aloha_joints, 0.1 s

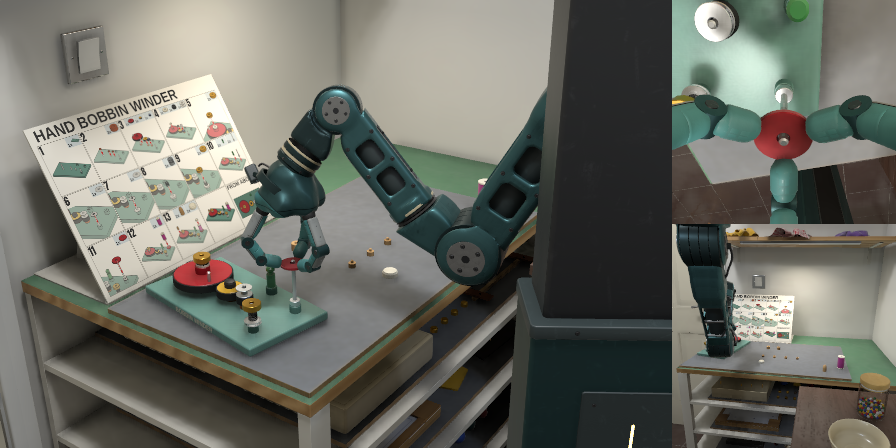R joints -73 21 119 20 -104 160, 165 404 101, -1 0 -100, 24 -97 0, 32, tips 0 -25 136, 21 12 136, -21 12 136. Torso joints 674. Base. Camera -954 266 664, 91 6 -40, 6 -100 -2
[-1.271, 0.368, 2.077, 0.355, -1.807, 2.798, 0.21, 0.000, -0.025, 0.136, 0.021, 0.012, 0.136, -0.021, 0.012, 0.136, 0.674, 0.000, 0.000, 0.000]

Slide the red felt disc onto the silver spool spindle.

[-1.271, 0.350, 2.062, 0.353, -1.776, 2.786, 0.12, 0.000, -0.020, 0.134, 0.015, 0.008, 0.133, -0.015, 0.009, 0.134, 0.674, 0.000, 0.000, 0.000]
